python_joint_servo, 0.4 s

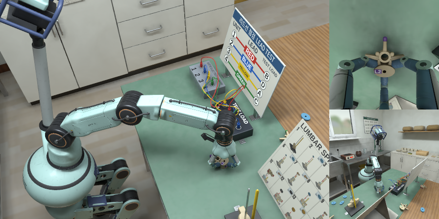R joints 34 44 44 7 80 -39, 560 -352 14, 0 -1 -100, 100 9 0, 33, tips 0 -24 135, 21 14 134, -20 12 134. Torso joints 51. Base. Camera 178 -1123 1322, 15 65 -74, 94 -32 -10
arm.servo_j([0.586, 0.776, 0.766, 0.127, 1.400, -0.685])
arm.gripper.move(0.033)
arm.move_thumb(0.000, -0.024, 0.135)
arm.move_index(0.021, 0.014, 0.134)
arm.move_middle(-0.020, 0.012, 0.134)
torso.move(0.051)
base.move(0.000, 0.000, 0.000)

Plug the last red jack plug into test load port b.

arm.servo_j([0.586, 0.777, 0.768, 0.127, 1.398, -0.685])
arm.gripper.move(0.018)
arm.move_thumb(0.000, -0.021, 0.130)
arm.move_index(0.014, 0.008, 0.129)
arm.move_middle(-0.015, 0.009, 0.128)
